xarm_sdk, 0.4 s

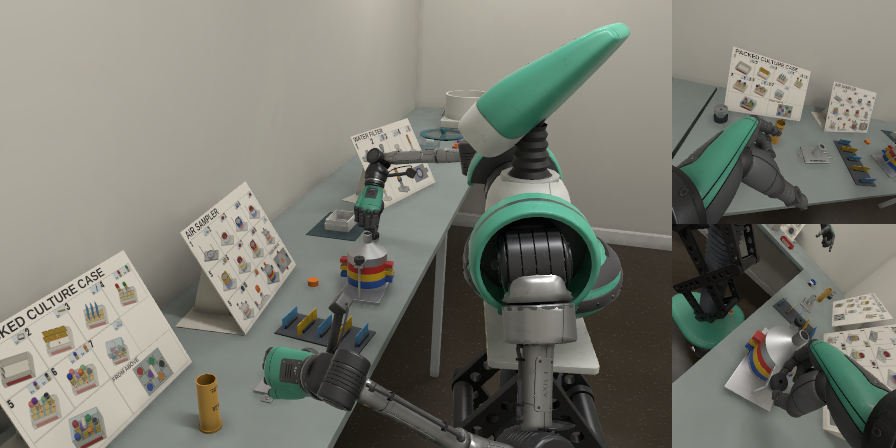R 366 -561 131, 2 0 -100, 11 99 0, 10, tips 15 29 124, 17 64 124, 6 44 72, -10 40 64, -21 39 58. L 379 284 241, 0 -82 -57, -100 1 -1, 68, tips 15 9 124, 15 -103 125, 6 -44 74, -10 -40 66, -21 -39 60. Base. Camera 154 1136 828, 17 -92 -36, -98 -18 -1
right.set_servo_cartesian([366.3, -561.2, 130.9, 179.7, 1.0, 173.6])
right.set_gripper_position(90)
right.move_thumb(14.5, 28.7, 123.8)
right.move_index(16.5, 63.9, 124.4)
right.move_middle(6.2, 43.7, 72.1)
right.move_ring(-9.7, 40.0, 64.1)
right.move_little(-21.2, 39.1, 58.0)
left.set_servo_cartesian([378.5, 284.0, 241.3, -179.4, -55.3, -91.0])
left.set_gripper_position(601)
left.move_thumb(15.0, 9.5, 123.8)
left.move_index(14.6, -103.0, 124.5)
left.move_middle(6.2, -43.7, 73.9)
left.move_ring(-10.1, -40.0, 65.9)
left.move_little(-21.2, -38.9, 59.6)
base.move(0.0, 0.0, 0.0)

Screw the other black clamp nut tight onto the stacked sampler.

right.set_servo_cartesian([364.3, -561.9, 132.9, 179.8, 1.0, 122.2])
right.set_gripper_position(0)
right.move_thumb(20.5, 59.0, 112.3)
right.move_index(19.5, 37.9, 113.4)
right.move_middle(6.2, 43.7, 68.1)
right.move_ring(-9.6, 40.0, 60.0)
right.move_little(-20.1, 40.1, 54.2)
left.set_servo_cartesian([377.5, 284.2, 241.6, -179.3, -55.3, -91.1])
left.set_gripper_position(598)
left.move_thumb(14.9, 9.6, 124.1)
left.move_index(14.6, -103.0, 124.6)
left.move_middle(6.2, -43.5, 73.5)
left.move_ring(-10.2, -40.1, 65.7)
left.move_little(-21.5, -38.7, 59.7)
